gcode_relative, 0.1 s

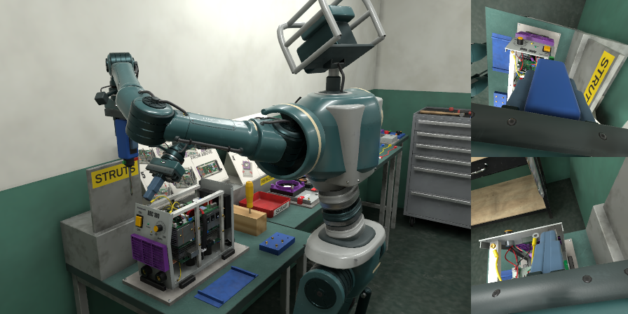R 460 295 1066, -1 77 -64, 100 2 0, 0. L 462 352 1236, 0 -1 -100, 100 2 0, 43. Base. Camera -421 1026 1480, 59 -77 -26, -80 -60 -2

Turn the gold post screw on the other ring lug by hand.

T1 G91 G1 X0.0 Y0.0 Z0.0 A0.0 B0.0 C0.0 S0.5
T2 G91 G1 X0.0 Y0.0 Z0.0 A0.0 B0.0 C0.0 S32.5
